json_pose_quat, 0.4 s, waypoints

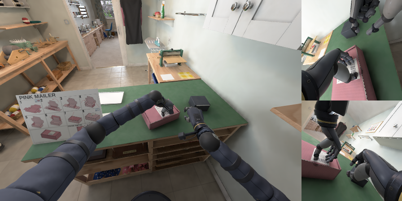R 518 -234 141, 67 0 -74, 74 -1 67, 9, tips 14 29 124, 15 64 125, 6 44 75, -10 40 66, -21 39 60. L 578 -133 86, 6 3 -100, -58 82 -1, 34, tips 16 -22 124, 21 -71 126, 4 -71 125, -13 -72 122, -28 -74 109. Base. Head -3 42. Camera 133 -4 605, 74 -4 -67, -5 -100 0
{"right": {"position": [0.518, -0.234, 0.141], "rotation": [0.254, 0.663, 0.657, 0.254], "gripper": 0.009, "thumb": [0.014, 0.029, 0.124], "index": [0.015, 0.064, 0.125], "middle": [0.006, 0.044, 0.075], "ring": [-0.010, 0.040, 0.066], "little": [-0.021, 0.039, 0.060]}, "left": {"position": [0.578, -0.133, 0.086], "rotation": [0.035, -0.304, 0.952, 0.006], "gripper": 0.034, "thumb": [0.016, -0.022, 0.124], "index": [0.021, -0.071, 0.126], "middle": [0.004, -0.071, 0.125], "ring": [-0.013, -0.072, 0.122], "little": [-0.028, -0.074, 0.109]}, "base": [0.000, 0.000, 0.000], "head": [-0.053, 0.731]}

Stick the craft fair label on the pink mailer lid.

{"right": {"position": [0.521, -0.240, 0.149], "gripper": 0.016, "thumb": [0.015, 0.025, 0.124], "index": [0.015, 0.069, 0.125], "ring": [-0.010, 0.040, 0.067]}, "left": {"position": [0.578, -0.133, 0.116], "rotation": [0.032, -0.307, 0.951, 0.012], "gripper": 0.036, "thumb": [0.015, -0.021, 0.124], "index": [0.021, -0.072, 0.126], "ring": [-0.012, -0.072, 0.122]}}
